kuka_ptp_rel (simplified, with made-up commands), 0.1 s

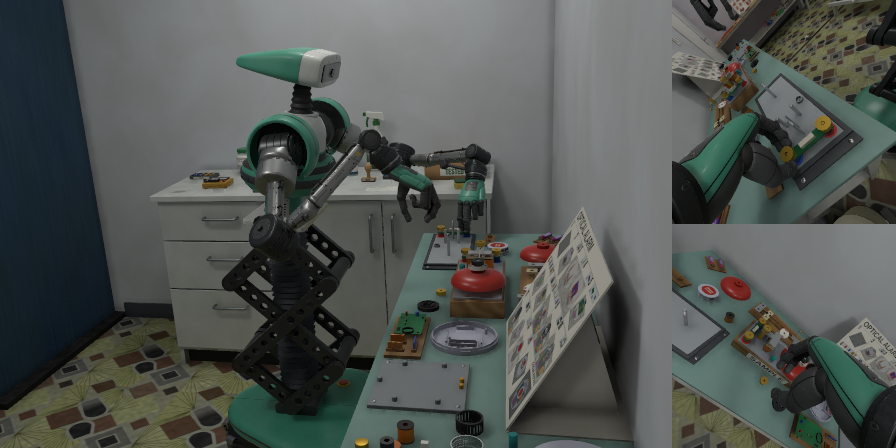R joints 14 52 22 128 59 -98 15, 430 -356 192, 0 0 -100, 100 8 0, 29, tips 15 25 124, 24 69 125, 7 70 126, -10 40 66, -22 39 59. L joints 63 28 -53 79 88 -82 -61, 521 59 46, 0 1 -100, 16 99 1, 21, tips 17 -28 124, 24 -65 125, 6 -64 125, -9 -40 62, -21 -39 56. Torso joints 238. Base. Camera 647 -1959 648, -25 93 -28, 97 24 -7

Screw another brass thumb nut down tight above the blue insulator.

R: PTP_REL {A1 -0.01, A2 -0.02, A3 0.00, A4 -0.13, A5 -0.01, A6 0.06, A7 -0.10}
R: GRIP(29.8)
L: PTP_REL {A1 -1.76, A2 2.30, A3 -0.25, A4 5.65, A5 -7.30, A6 4.22, A7 15.06}
L: GRIP(25.2)
